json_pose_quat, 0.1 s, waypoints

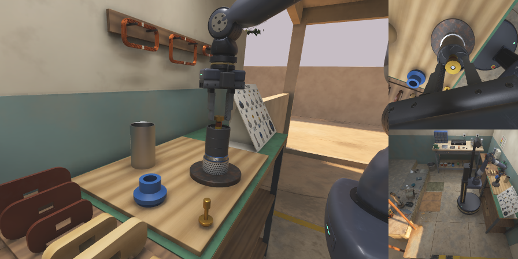R 455 3 186, -1 0 -100, -71 -71 0, 36. Base. Camera 237 497 281, 50 -83 -25, -85 -52 4
{"arm": {"position": [0.455, 0.003, 0.186], "rotation": [0.000, 0.924, -0.383, -0.004], "gripper": 0.036}, "base": [0.000, 0.000, 0.000]}

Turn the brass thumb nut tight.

{"arm": {"position": [0.454, 0.003, 0.186], "rotation": [0.001, 0.924, -0.382, -0.004], "gripper": 0.017}, "base": [0.000, 0.000, 0.001]}
